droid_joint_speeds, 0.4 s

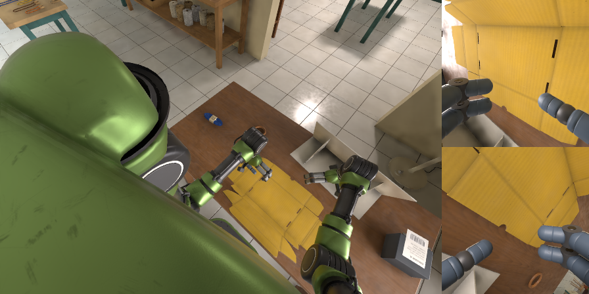R joints -11 19 79 1 -88 -125, 547 -52 878, -33 49 -81, -65 51 57, 47, tips 0 -33 130, 12 31 131, -12 31 131. L joints -4 -8 113 -3 -105 -88, 407 118 892, -1 -61 -79, 3 79 -61, 47, tips 0 33 129, 12 -31 131, -12 -32 130. Torso joints 692. Base. Camera 80 46 1680, 35 34 -88, 70 -72 0

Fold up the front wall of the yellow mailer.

[-0.28, 0.41, -0.89, 0.11, 0.37, -0.43, 0.63, 0.000, 0.000, 0.000, 0.000, 0.000, 0.000, 0.000, 0.000, 0.000, -0.33, 0.00, -0.32, -0.03, 0.29, 0.22, 0.63, 0.000, 0.000, 0.000, 0.000, 0.000, 0.000, 0.000, 0.000, 0.000, 0.000, 0.000, 0.000, 0.000]
